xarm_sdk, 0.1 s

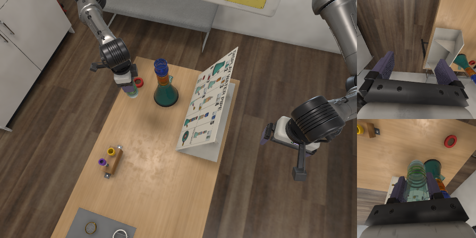R 480 -278 268, 0 0 -100, -88 -48 0, 44. L 561 277 388, 0 0 -100, 0 -100 0, 94. Base. Camera 828 97 991, -35 -18 -92, -37 93 -4
right.set_servo_cartesian([479.8, -277.9, 268.0, -179.8, -0.1, -61.6])
right.set_gripper_position(397)
left.set_servo_cartesian([561.3, 276.8, 387.9, 180.0, 0.0, 0.0])
left.set_gripper_position(850)
base.move(0.0, 0.0, 0.0)

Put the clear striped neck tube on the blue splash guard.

right.set_servo_cartesian([459.5, -266.5, 319.0, -180.0, 0.1, -61.6])
right.set_gripper_position(352)
left.set_servo_cartesian([561.4, 276.7, 387.9, 180.0, 0.0, 0.0])
base.move(0.0, 0.1, 0.0)
